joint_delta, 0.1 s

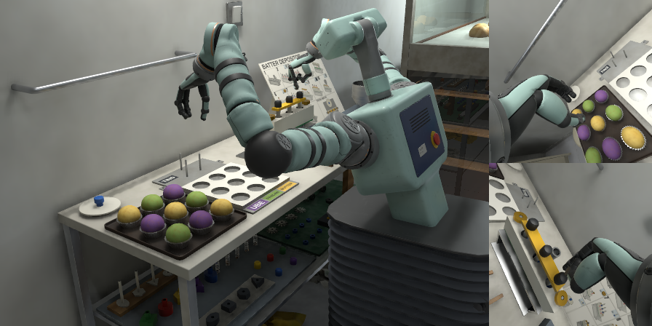R joints 106 76 -37 126 129 -114 92, 472 -149 222, 0 0 -100, 92 38 1, 0, tips 18 37 68, 14 43 106, 5 36 63. L joints 150 122 -83 117 141 -120 72, 416 417 273, 0 1 -100, -100 -8 0, 34, tips 13 -16 104, 20 -63 105, 5 -63 105. Torso joints 91. Base. Camera -373 1251 592, 57 -74 -37, -80 -60 -4

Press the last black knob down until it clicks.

R501528489513498497532500t500500500i501497499m500500501 L499500498500498502499501t500500500i500500500m500500500 B500500500
